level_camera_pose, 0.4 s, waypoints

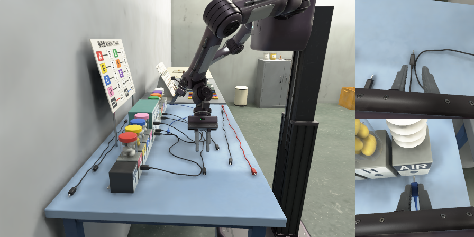R -40 417 1630, -55 84 3, 6 0 100, 13. L 90 384 810, -2 84 -55, -100 0 4, 28. Base. Camera 462, 0 31 95, 100 0 0
R490604658445584503506500600013 L523596452498584445400500504028 B500500500

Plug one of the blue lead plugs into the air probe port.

R488604658445584503506500600000
